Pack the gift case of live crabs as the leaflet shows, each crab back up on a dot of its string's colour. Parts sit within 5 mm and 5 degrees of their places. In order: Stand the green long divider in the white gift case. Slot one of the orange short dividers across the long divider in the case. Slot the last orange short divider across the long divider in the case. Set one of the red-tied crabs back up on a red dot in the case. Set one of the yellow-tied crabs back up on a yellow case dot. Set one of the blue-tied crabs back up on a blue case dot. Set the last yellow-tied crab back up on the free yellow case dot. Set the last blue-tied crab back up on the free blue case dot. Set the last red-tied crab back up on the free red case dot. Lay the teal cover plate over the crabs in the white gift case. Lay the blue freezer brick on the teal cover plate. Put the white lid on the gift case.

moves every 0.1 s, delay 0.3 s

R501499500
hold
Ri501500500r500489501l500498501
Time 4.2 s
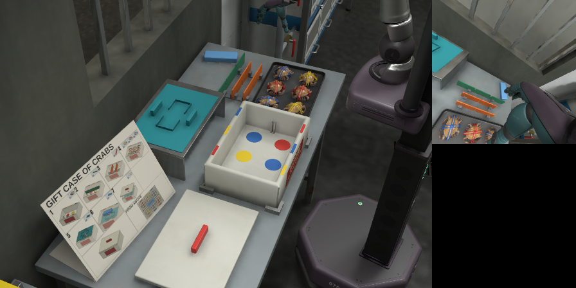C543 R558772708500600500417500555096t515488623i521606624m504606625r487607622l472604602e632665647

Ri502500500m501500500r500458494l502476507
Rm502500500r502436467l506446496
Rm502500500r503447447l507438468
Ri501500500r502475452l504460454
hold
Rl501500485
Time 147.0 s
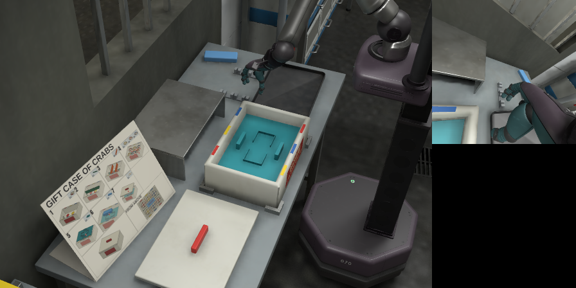C543 R538814671498600498440500580069t515505625i524588625m507589625r490540566l479539560e597689682

R483505566500515500500
R483505566501514500500
R483505566501514500500
R483506566501514499500
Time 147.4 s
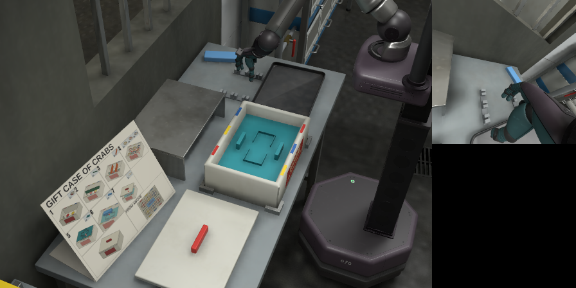C543 R532815694498600499456500590069t515505625i524588625m507589625r490540566l479539560e596692692

R483507566500514500500
R483508565500514500500
R483509565501514500500
R483509565501513500500
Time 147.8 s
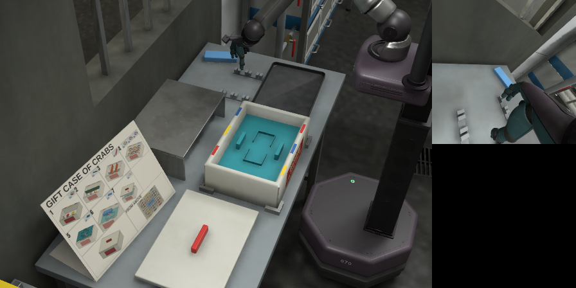C543 R526818718499600500472500596069t515505625i524588625m507589625r490540566l479539560e595699701

R483511565501513500500
R484512565500513500500
R484514563500512500500
R485516560500511500500
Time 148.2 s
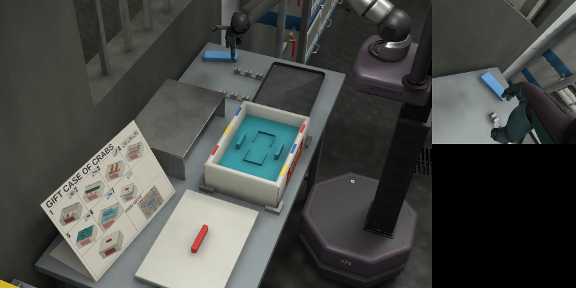C543 R519821741500600500489500599069t515505625i524588625m507589625r490540566l479539560e592709709

R486518553501509500500
R490518538501507500500
R495515523501505500500
R498509510
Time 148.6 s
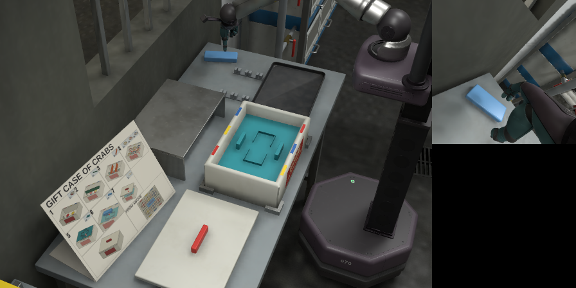C543 R513827763500600500503500600069t515505625i524588625m507589625r490540566l479539560e589726717

hold
hold
hold
R501499500500500501500
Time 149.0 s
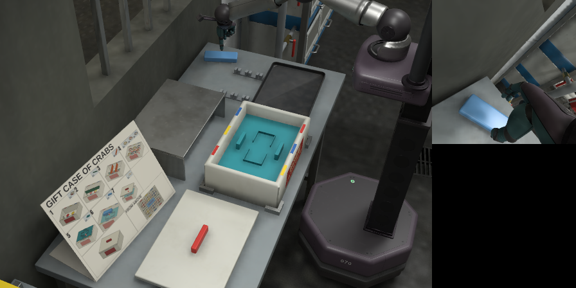C543 R511832772501600500509500600069t515505625i524588625m507589625r490540566l479539560e587740718

hold
hold
hold
hold
hold
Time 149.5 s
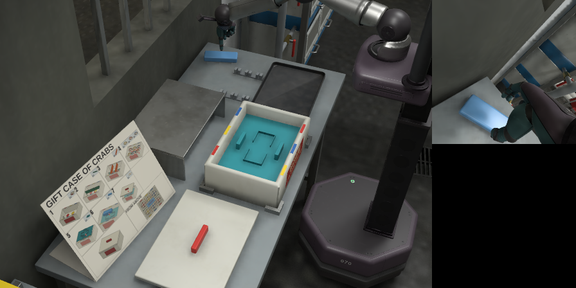C543 R511832772500600500509500600069t515505625i524588625m507589625r490540566l479539560e587741718

R501500499
hold
hold
R501499499
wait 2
R500505499
R499512499
R498521499
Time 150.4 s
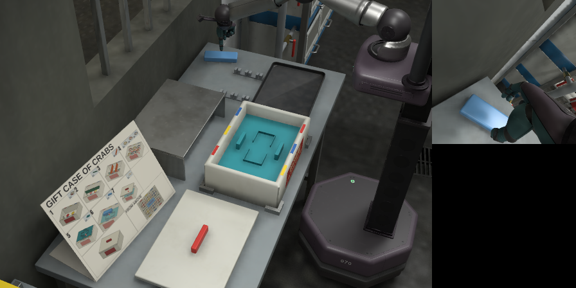C543 R511832771500600500509500600069t515505625i524588625m507589625r490540566l479539560e587741718

R499527499
R499530499
R501530499
R501524500
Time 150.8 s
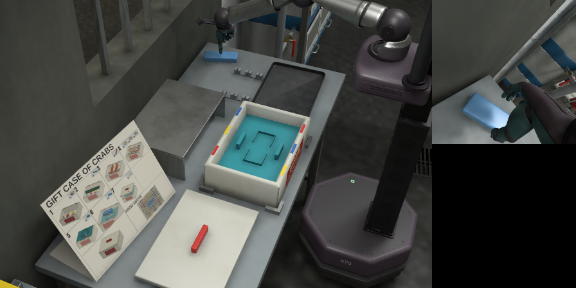C543 R510837771500600500509500600069t515505625i524588625m507589625r490540566l479539560e586745717

R502518500
hold
R502504499
hold
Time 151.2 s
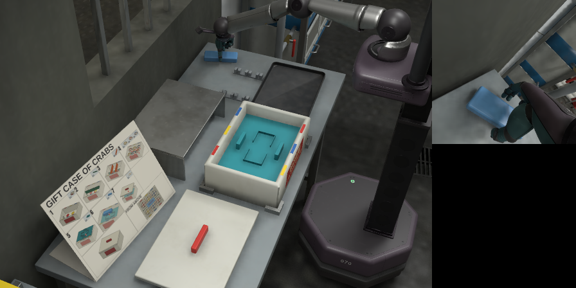C543 R510847771500600500509500600069t515505625i524588625m507589625r490540566l479539560e585755715

hold
Rt500504500i500494500m500495500
R501499500
Ri500494500m500495500
Rt500504500i500495500m500495500
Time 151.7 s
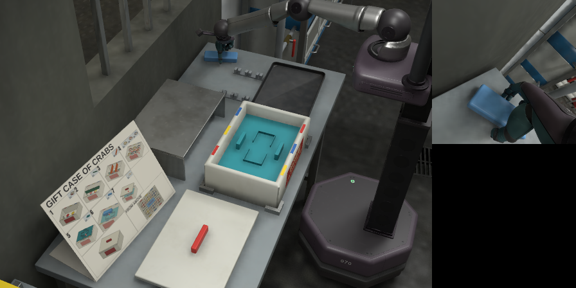C543 R510849771500600500509500600069t515505625i524588625m507589625r490540566l479539560e585758715

Ri500495500m500495500
Rt500504500i500500501m500495500
Rt500504500i500501500m500495500
Rt500500499i500499500m500499500
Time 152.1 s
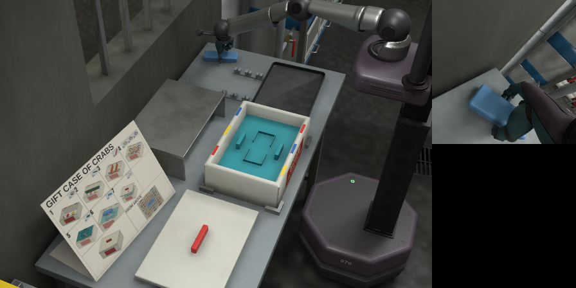C543 R510849771500600500509500600059t515509625i524582625m507583625r490540566l479539560e585758714

Rt501507499i500494499m500496499r500500499l500500499
Rt501515498i499491499m499493498r500500497l500500497
Rt501521498i499490499m499491498l501500497
Rr500500497
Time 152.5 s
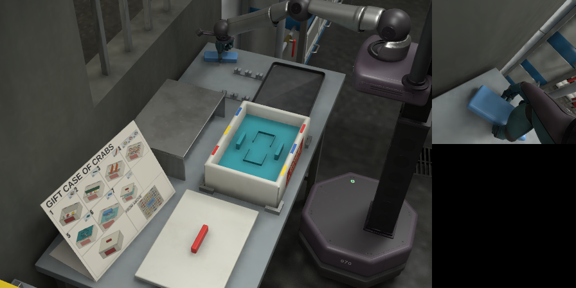C543 R510849771500600500509500600054t515510624i524580625m507579625r490540566l479539560e585758714

R501495500t501522497i499489499m500489498r500500497l501501497
R501488500t501521497i499488498
R501475500r500500497
R501458499r500500497l500500498
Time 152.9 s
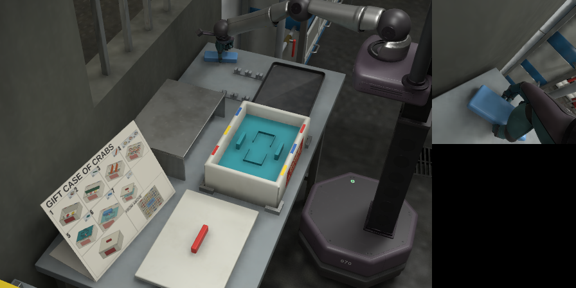C543 R510849771500600500509500600051t515513624i523579625m506579625r490540562l479539557e585758714

R502445499
R502436500r500501498l500500498e505450504
R502434500
R501436500
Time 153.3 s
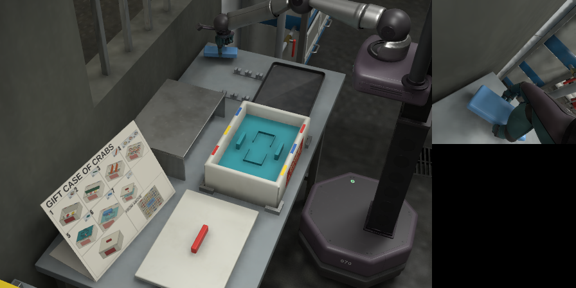C543 R509840771500600500509500600051t515512624i523578625m506578625r491540559l479540554e585751716

R502447499r499501499l500501499
R502461500
R501477500
R501488500r500501499l500501499
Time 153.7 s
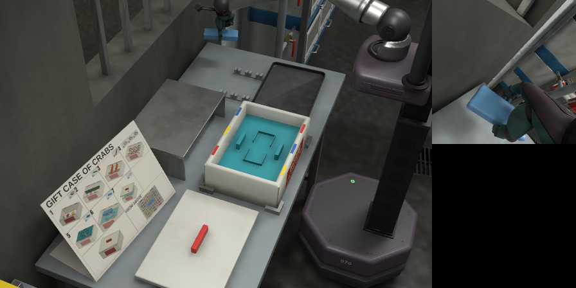C543 R510817771500600501509499600051t515512624i523578625m506578625r491541558l479540552e588733717

R501494499
hold
hold
hold
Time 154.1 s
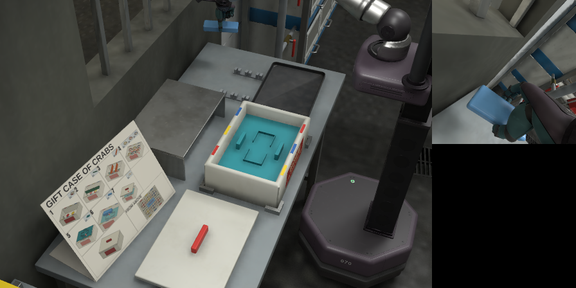C543 R510810771500600500509500600051t515512624i523578625m506578625r490542556l478541551e590727718

B500501500
B499506500
B497516500
B495529500
R500498497500500500500 B493540500
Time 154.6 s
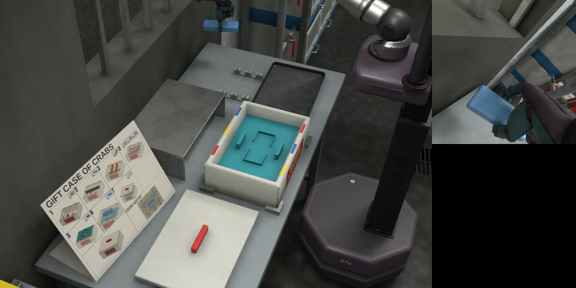C543 R510809771500600500509500600051t515512624i523578625m506578625r490542556l478542551e590726717

R500498496 B492549500
B491556500
B490561499
Rt500521497r500501500 B489563499
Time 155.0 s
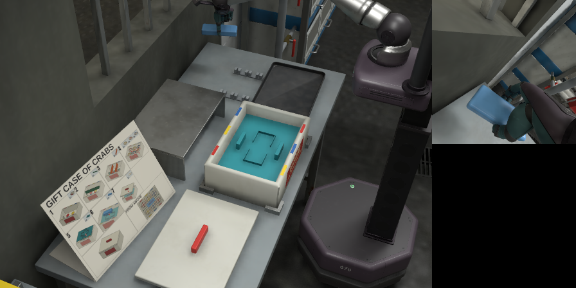C543 R507809761500600500509500600051t515512624i523578625m506578625r490542556l478542551e587726706

B489564500
B490563500
B490559500
B491553500
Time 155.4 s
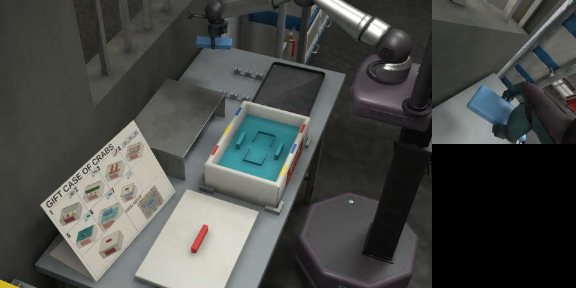C543 R501809735500600500509500600051t515512624i523578625m506578625r490542556l478542551e581726681

B492545500
B494536499
B496526500
B498515500
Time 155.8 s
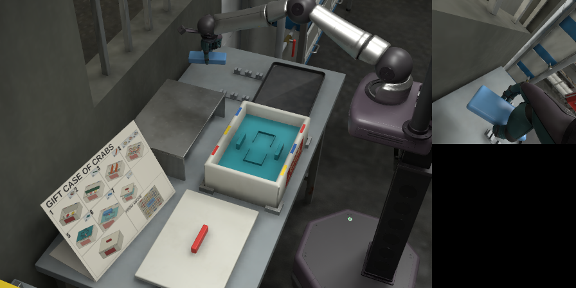C543 R495809709500600500509500600051t514512624i523578625m506578625r490543556l478542551e575727656

hold
hold
hold
hold
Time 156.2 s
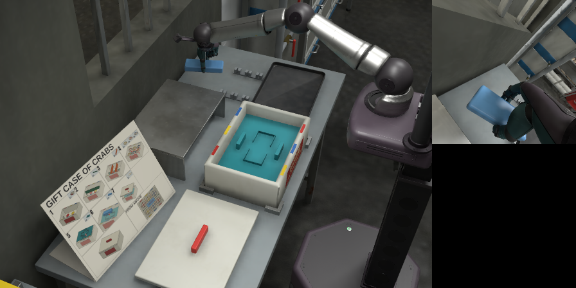C543 R492809697500600500509500600051t514512624i523578625m506578625r490543556l478542551e572727644

hold
R501498499
hold
hold
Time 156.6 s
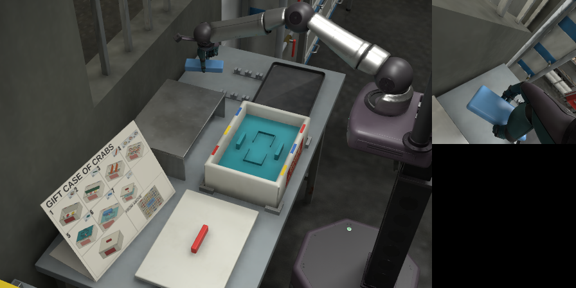C543 R493809698500600500509500600051t514512624i523578625m506578625r490543556l478542551e572727644

R503494496500498500500
R506489491500496500500
R513485479500492500500
R520484466500488500500
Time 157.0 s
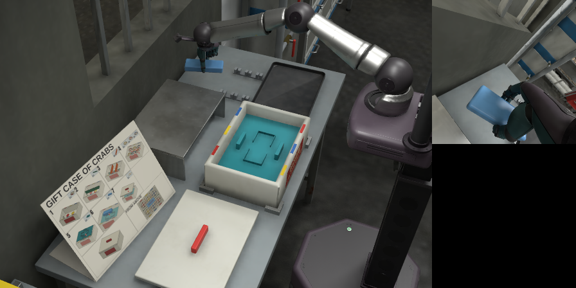C543 R492809698500600500509500600051t514512624i523578625m506578625r490543556l478542551e572727644

R526486453500484500500
R531489445500481500500
R533493441499479500500
R535495440499477500500
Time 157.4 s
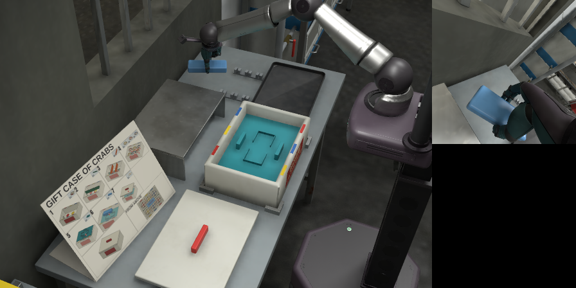C543 R497805689500600500498500600051t514512624i523578625m506578625r490543556l478542551e577716644

R534497440499476500500
R534499440500476500500
R534500441500476499500
R534501441499475499500
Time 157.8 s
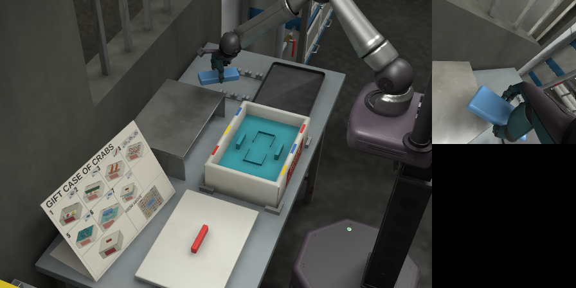C543 R508802669500600500472499596051t514512624i523578625m506578625r490543556l478542551e587697640

R534502441499475499500
R534504441499475500500t502521497
R534505440500476500500
R534506441500476500500
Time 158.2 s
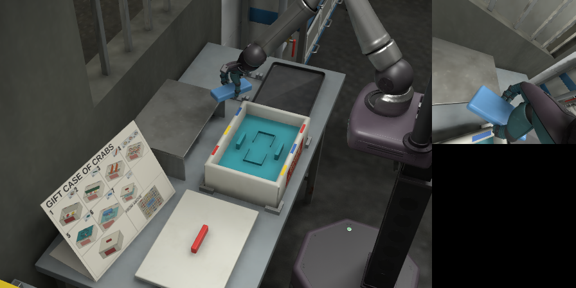C543 R519803647500600500445500583051t514512624i523578625m506578625r490543556l478542551e594686633

R533508442499477500500
R533510443499478500500
R530513447499481500500
R526515454500484500500
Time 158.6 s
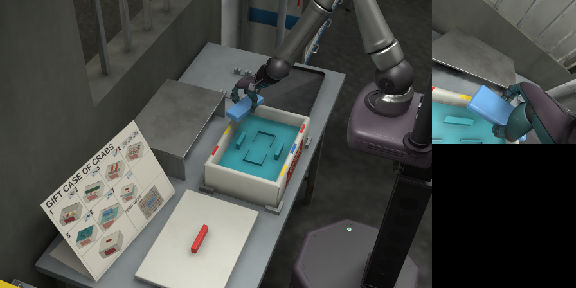C543 R531805626500600501422499563051t514512624i523578625m506578625r490543556l478542551e599679627

R519515469500488500500
R512514481500492500500
R506509493e492510509
R503504497
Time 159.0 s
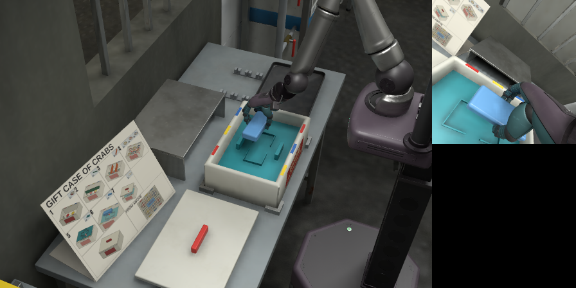C543 R540810608500600500410500544051t515512624i523578625m506578625r490543556l478542551e598680626

hold
R501499500499500500500
hold
hold
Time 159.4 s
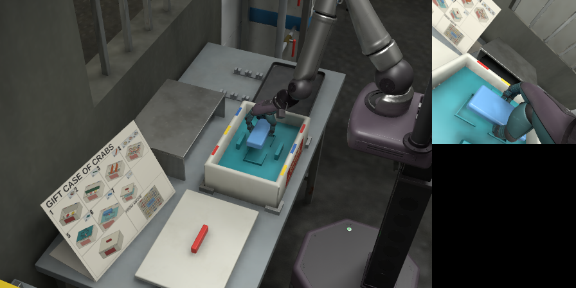C543 R542813604500600500408500539051t515512624i523578625m506578625r490543556l478542551e594683628

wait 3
R501499501
hold
hold
R501506501501499500500
R501514500501498499500
R501523500
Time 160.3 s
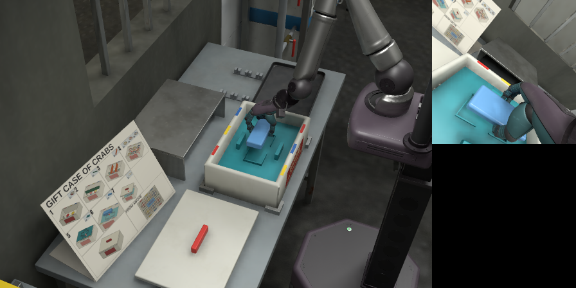C543 R542813605500600499408500539051t515512624i523578625m506578625r490543556l478542551e594683629

R501527500
R501526501
R501522500
R501517500
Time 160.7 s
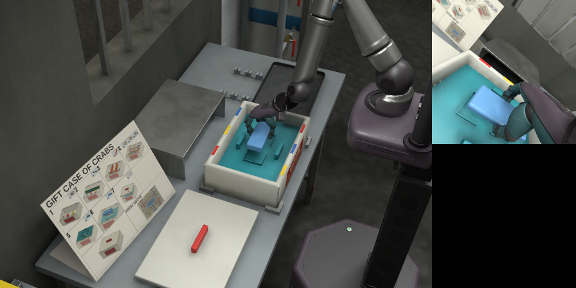C543 R542818605501600500407501538051t515512624i523578625m506578625r490543556l478542551e590687630

R502513500
R502509500
R502506500
R501503500
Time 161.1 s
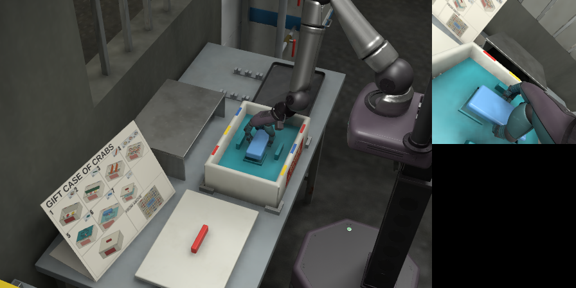C543 R542826605501600500407501538051t515512624i523578625m506578625r490543556l478542551e583696634

hold
hold
Rt501516498i500492499m500492498
R501498501t500505500i500497500m500497500
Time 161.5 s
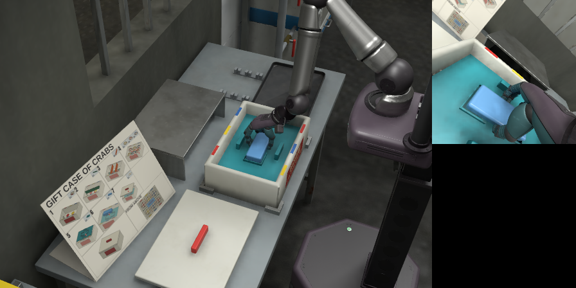C543 R542829605501600500407501538051t515512624i523578625m506578625r490543556l478542551e581699635

Rt500499500i500501500m500501500
R501496501t500497500i500503500m500503500
R501491500t500496500i500505500m500505500
R501484499t501504500i500499500m500498500r500497510l501497509e511485497
R500475497t501513499i500493500m500493499r500498508l501498507e516477492
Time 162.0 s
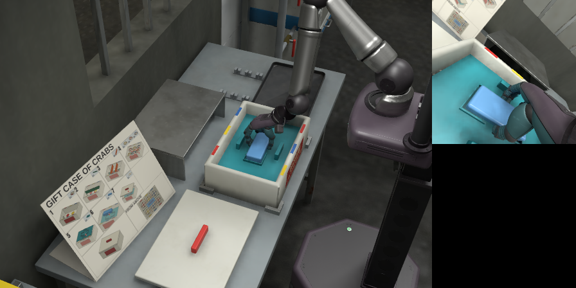C543 R542829605501600500407501538054t514510625i524579625m506579626r490543556l478542551e582699635

R497470492t502522498i499488499m500488498r500499504l500499503
R488471478t500508500i500495500m500495500r500500503l500500503
R481477462t499502501i500495500m500496501
R474484450t499497501i500500501m500501501
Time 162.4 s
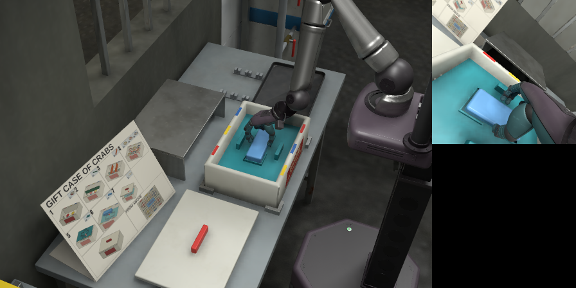C543 R542823604501600500407501538046t515516624i524577625m506576625r490540564l479539558e585695634

R471488444t500508498i500495499m500496499r500500499l500500499e481503466
R470492442t500502500i500498500m500498500r500500501l501500500e478510469
R470494442t500506499i500496499m500496499r500500499l500500499e476514470
R470496442t500497501i500501501m500501501r500500501l500500501e476517469
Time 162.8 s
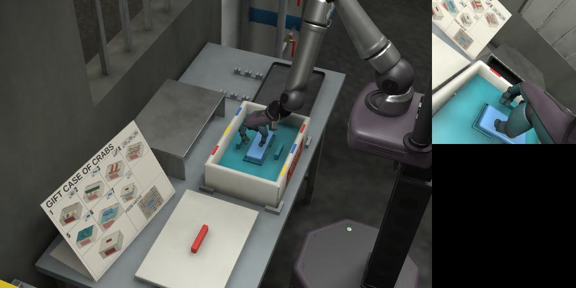C543 R534816591501600500407501538035t515522625i523571626m507572625r490540566l479539560e585688623

R470497443i500501500m500500501e476519469
R470498443m500501501e477522468
R470499443t500499500e477524467
R470500442e478526466
